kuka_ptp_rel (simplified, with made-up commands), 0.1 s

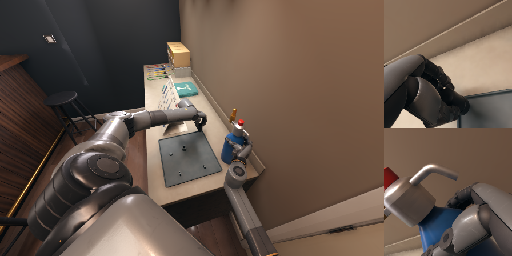R joints 15 2 -46 75 -71 -37 170, 610 112 177, 66 73 -20, 74 -67 1, 80, tips 28 -7 124, 27 85 125, 6 94 125, -17 93 121. L joints 39 61 -52 78 66 -38 12, 668 374 92, 0 0 -100, -97 22 0, 25, tips 17 -26 123, 25 -68 125, 6 -67 124, -13 -40 60. Torso joints 793. Base. Head 36 44. Camera 112 47 692, 58 42 -70, 58 -81 0

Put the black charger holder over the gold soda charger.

R: GRIP(65.7)
L: PTP_REL {A1 0.33, A2 1.73, A3 0.83, A4 3.38, A5 -2.30, A6 -2.61, A7 4.51}
L: GRIP(9.8)
